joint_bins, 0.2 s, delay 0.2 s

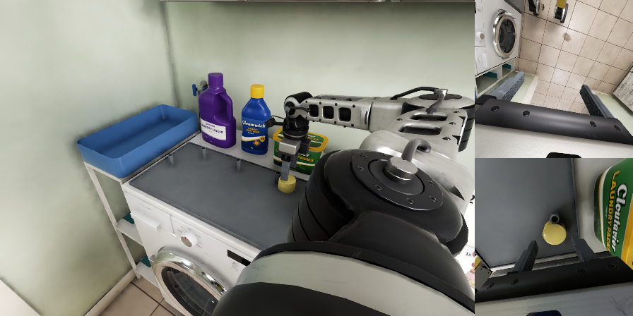R joints 98 112 -110 84 -92 77 -25, 194 -655 81, 0 0 -100, -6 -100 0, 66. L joints 152 29 -120 90 -39 97 -130, 379 140 451, 0 0 -100, 0 100 0, 110. Torso joints 471. Base. Head -63 34. Camera 80 -79 512, 37 -74 -56, -89 -45 0

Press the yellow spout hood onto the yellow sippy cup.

131 126 119 124 129 122 126 153 128 128 128 128 128 128 128 255 129 128 128 128 128 128
